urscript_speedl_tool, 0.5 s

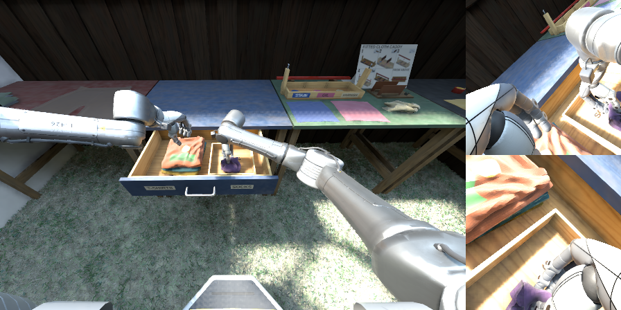R -26 576 531, 6 90 -43, -24 43 87, 8, tips 17 38 134, 25 62 135, 7 64 135, -11 59 132. L -199 394 486, 4 99 10, -36 10 -93, 35, tips 14 -25 135, 25 -76 136, 6 -76 135, -12 -77 132. Base. Head 0 45. Camera 1302, 0 71 70, 100 0 0

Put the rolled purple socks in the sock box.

speedl(in_tool([-0.003, 0.035, 0.019, 0.00, 0.00, 0.00]), a=5) # right
rq_move(255) # right
set_thumb([0.000, 0.000, 0.000]) # right
set_index([0.000, 0.000, 0.000]) # right
set_middle([0.000, 0.000, 0.000]) # right
set_ring([0.000, 0.000, 0.000]) # right
speedl(in_tool([0.000, 0.000, 0.000, 0.00, 0.00, 0.00]), a=5) # left
rq_move(168) # left
set_thumb([0.000, 0.000, 0.000]) # left
set_index([0.000, 0.000, 0.000]) # left
set_middle([0.000, 0.000, 0.000]) # left
set_ring([0.000, 0.000, 0.000]) # left
set_base([0.000, 0.000, 0.000])
set_head([0.00, 0.00])
